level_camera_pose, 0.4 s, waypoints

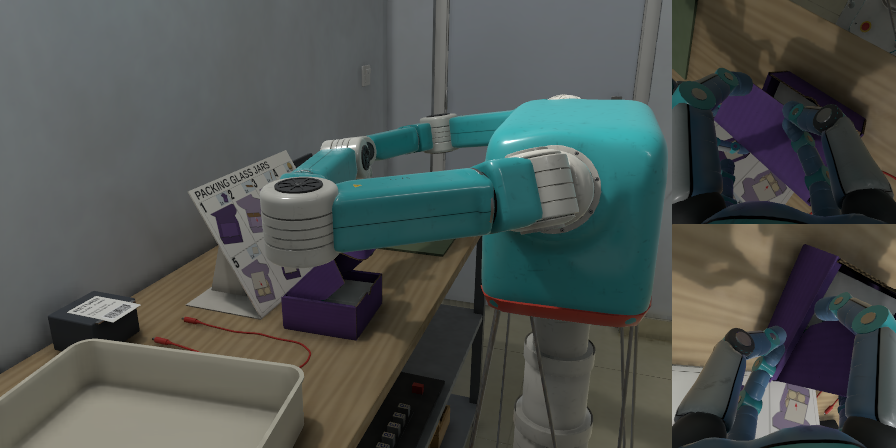R 26 478 1230, -4 95 -31, -66 -25 -70, 79, tips 0 -7 123, 39 0 123, 0 85 116, -9 0 124. L 63 393 1076, 26 83 50, 74 17 -65, 73, tips 0 8 124, 40 0 123, 0 -79 120, -8 0 124. Base. Camera 584, -1 32 95, 100 3 0
R507620557496595469434475430079t500500500i500500500m500500500r500500500 L516598519526583550574517435073t500500500i500500500m500500500r500500500 B500500500

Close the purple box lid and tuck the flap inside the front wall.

R507620557496595469434475430064t500500499m500495503r503500499 L515599519526582550577514437072t500498499r501500499
